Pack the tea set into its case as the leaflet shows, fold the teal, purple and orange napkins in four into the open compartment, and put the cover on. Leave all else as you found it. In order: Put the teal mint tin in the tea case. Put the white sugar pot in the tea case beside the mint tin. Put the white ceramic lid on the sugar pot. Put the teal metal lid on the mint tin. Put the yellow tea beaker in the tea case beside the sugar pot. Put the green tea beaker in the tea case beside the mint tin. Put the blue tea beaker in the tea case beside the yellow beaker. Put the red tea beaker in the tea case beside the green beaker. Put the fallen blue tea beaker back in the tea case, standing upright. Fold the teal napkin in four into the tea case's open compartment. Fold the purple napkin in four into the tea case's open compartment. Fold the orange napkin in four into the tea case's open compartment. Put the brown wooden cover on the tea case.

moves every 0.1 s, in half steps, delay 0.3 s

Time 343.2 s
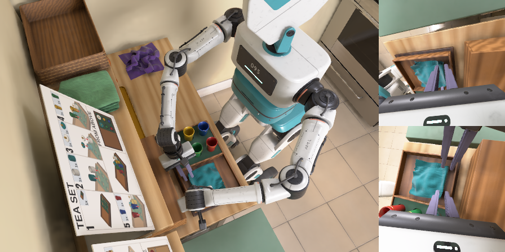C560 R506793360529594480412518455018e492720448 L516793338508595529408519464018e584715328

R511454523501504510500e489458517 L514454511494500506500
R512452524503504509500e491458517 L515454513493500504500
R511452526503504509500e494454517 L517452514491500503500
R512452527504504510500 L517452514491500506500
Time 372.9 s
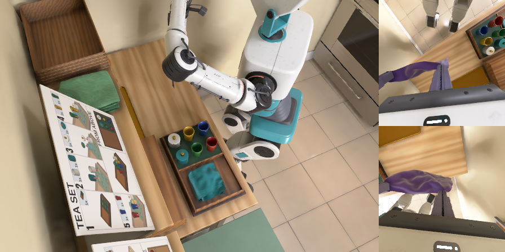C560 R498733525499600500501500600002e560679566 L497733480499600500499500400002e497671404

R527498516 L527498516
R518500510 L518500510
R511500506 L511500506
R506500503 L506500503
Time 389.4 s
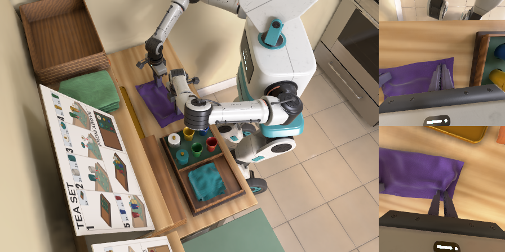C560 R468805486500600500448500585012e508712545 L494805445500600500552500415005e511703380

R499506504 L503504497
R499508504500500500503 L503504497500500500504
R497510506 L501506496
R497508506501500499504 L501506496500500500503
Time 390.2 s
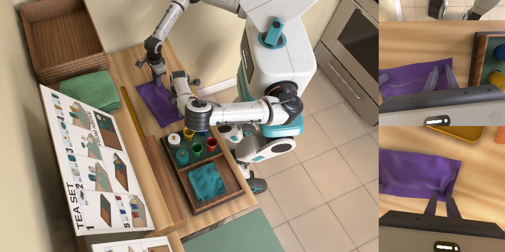C560 R467806488500600500448500585024e509713545 L495806443499600500552501415023e512703379

R499508504 L503506494
R499508504503500500504 L503504494500500500504
R499508507 L503506494
R500506506501500499503 L503506494500500500504
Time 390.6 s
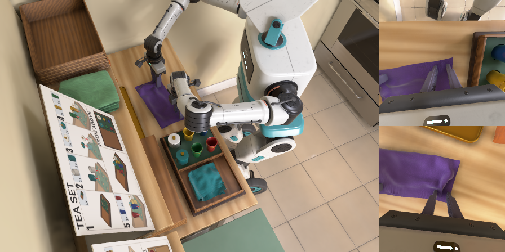C560 R467806488500600499448501585030e509713546 L495806443500600500552500415030e512703378

R499508507 L504506493
R499506504
R499506504501500501500
hold
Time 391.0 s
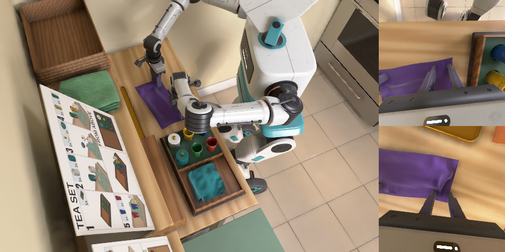C560 R466806489500600499448501585038e509713546 L496806442500600501552501415037e512703377

R499508504 L501504496
hold
hold
hold
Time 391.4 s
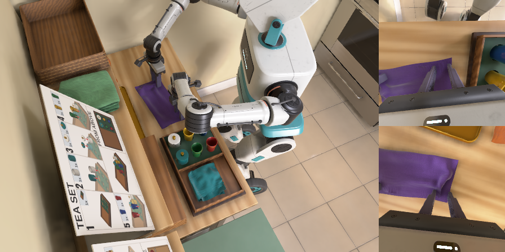C560 R466806489500600499448501585038e509713546 L496806442499600501552501415037e512703377

R500508503504500501500
R500506503506500503500
R499506504510500504500
R499506504511500506500
R499506504508500506500
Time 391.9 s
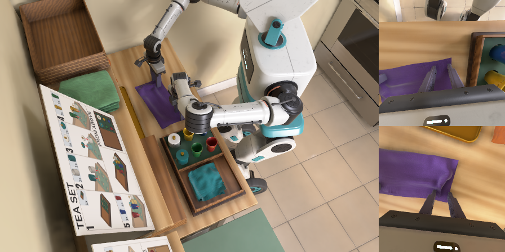C560 R466806489500600500448500585038e509713546 L496806442500600501552501415037e512703377

R499506504507500504500
hold
R500506503504500501500
hold
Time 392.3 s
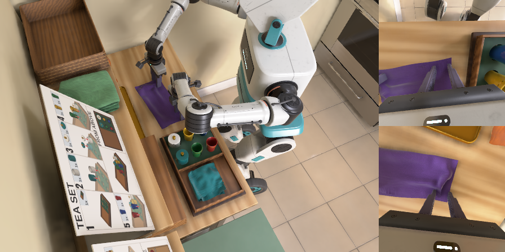C560 R466805489496600505448494585038e508712544 L496806442500600501552501415037e512703377

hold
R500508503503500500495
hold
R503506500501500501490
R503506497
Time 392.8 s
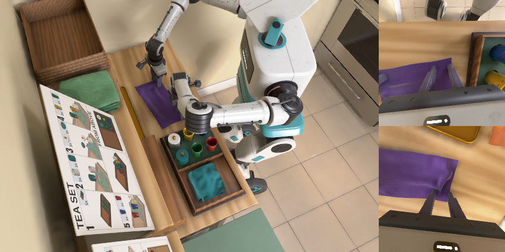C560 R466805489496600506448492585038e508712544 L496806442500600501552501415037e512703377

R501504499503500500494
R503504497
R503506497501500501495
R504506496
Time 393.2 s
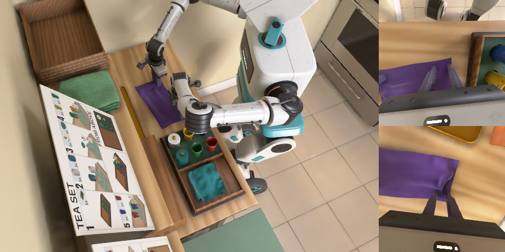C560 R467805489495600506448492585027e508712543 L496806442500600501552501415037e512703377

R503504497500500500495
R504504496
R503504497501500499497
R504504496
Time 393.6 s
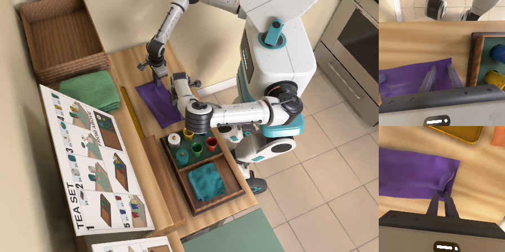C560 R467805488495600507448491585017e508712543 L496806442500600501552501415037e512703377

R504506496500500500495
R504504496 L501504499
R503504497
R503506497
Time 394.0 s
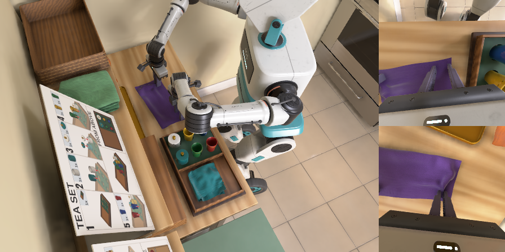C560 R468805487496600507448492585007e507712542 L496806442500600501552501415037e512703377

hold
hold
hold
hold
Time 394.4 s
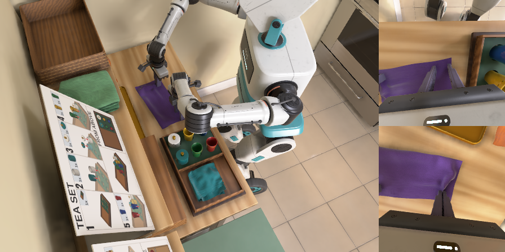C560 R468805486495600507448492585002e507712542 L496806442500600501552501415037e512703377

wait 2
R500498500
R501494499
R501484499
R500476500
R500478500
R500484500
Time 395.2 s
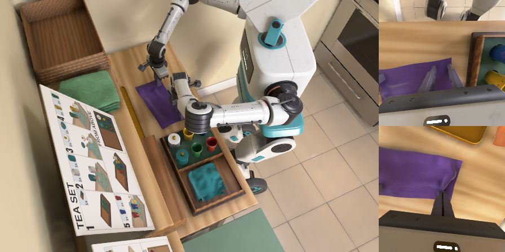C560 R468804486496600507447492585002e507711542 L496806442500600500552501415037e512703377

hold
hold
R500500500
hold
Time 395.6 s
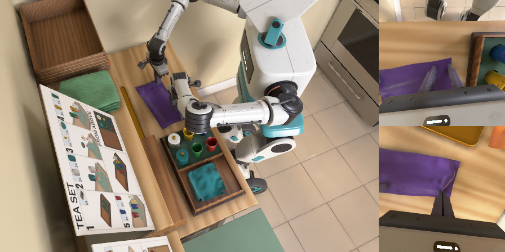C560 R468800486495600507447492585002e508709543 L496806442500600501552501415037e512703377

R500502500
R500508500
R500514500
R500520500
R500522500
R501518499
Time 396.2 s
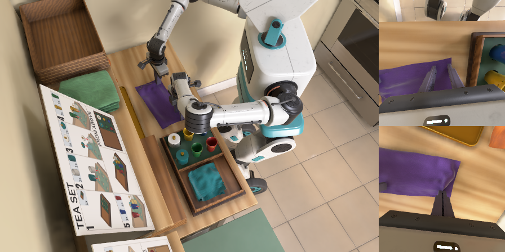C560 R469801486496600507447492585002e508710543 L496806442500600501552501415037e512703377

R500512500
R500508500
hold
R500502500
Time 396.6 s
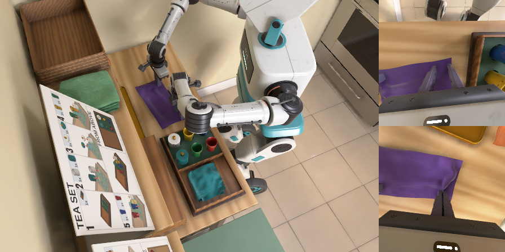C560 R469805486496600507447492585002e507712542 L496806442500600500552501415037e512703377

hold
R500502500501500499510
R500502500501500499508
hold
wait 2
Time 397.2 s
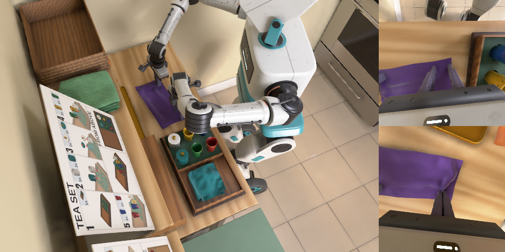C560 R469805486496600507447492585002e507712542 L496806442500600500552501415037e512703377

hold
hold
hold
hold
hold
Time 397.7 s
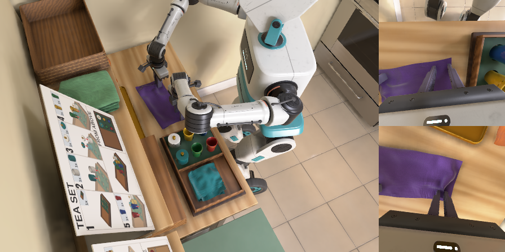C560 R469805486496600508447491585012e507712542 L496806442500600500552501415037e512703377

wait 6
R500500500
R500498500
R500492500
R499488501
R499488501
R500492500
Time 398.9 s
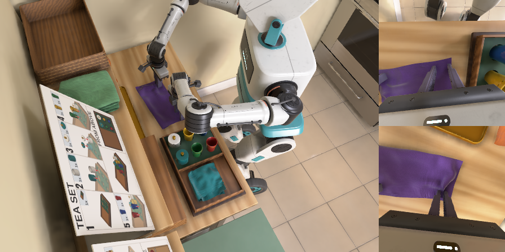C560 R469805486496600508447492585010e507712542 L496806442500600500552501415037e512703377

hold
hold
hold
R499502501
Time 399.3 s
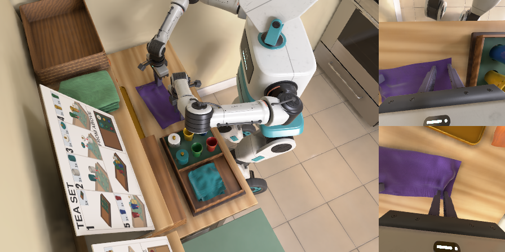C560 R469803486496600508447491585010e507711542 L496806442500600500552501415037e512703377

R497504503500500500490
hold
hold
R500502500
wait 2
